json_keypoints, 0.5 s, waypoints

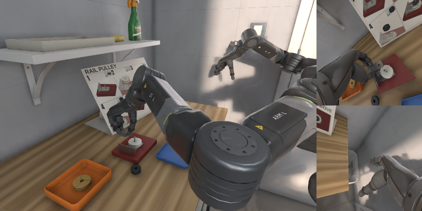R 566 -85 184, 0 0 -100, 100 0 0, 96, tips 15 -12 123, 21 106 124, 4 106 125, -13 107 122, -28 104 102. L 430 557 94, 1 1 -100, -85 -52 -1, 21, tips 15 -29 124, 23 -65 125, 6 -65 125, -10 -42 56, -22 -42 51. Base. Camera -93 742 419, 79 -48 -39, -52 -86 0
{"right": {"points": [565.8, -84.4, 303.8, 507.5, -84.7, 183.9, 623.5, -84.7, 183.6], "thumb": [15.0, -12.0, 123.1], "index": [21.1, 105.6, 124.2], "middle": [4.0, 106.3, 125.3], "ring": [-12.5, 106.7, 121.6], "little": [-28.1, 104.4, 102.2]}, "left": {"points": [429.4, 556.2, 214.2, 412.8, 546.8, 94.0, 447.6, 568.1, 94.4], "thumb": [14.7, -29.5, 123.5], "index": [23.4, -65.2, 125.1], "middle": [5.8, -65.1, 124.8], "ring": [-10.3, -42.0, 56.0], "little": [-21.9, -41.7, 51.3]}, "base": [0.0, 0.0, 0.000]}

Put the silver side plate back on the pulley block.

{"right": {"points": [566.3, -84.3, 304.0, 508.0, -84.5, 184.2, 624.0, -84.6, 183.8]}, "left": {"points": [416.3, 547.0, 200.5, 405.1, 540.8, 80.5, 427.4, 554.5, 80.5], "thumb": [17.2, -48.0, 117.2], "index": [21.8, -55.3, 122.4], "middle": [5.5, -56.4, 121.1], "ring": [-10.6, -42.2, 55.7], "little": [-21.2, -40.9, 52.1]}, "base": [0.1, 0.0, 0.000]}
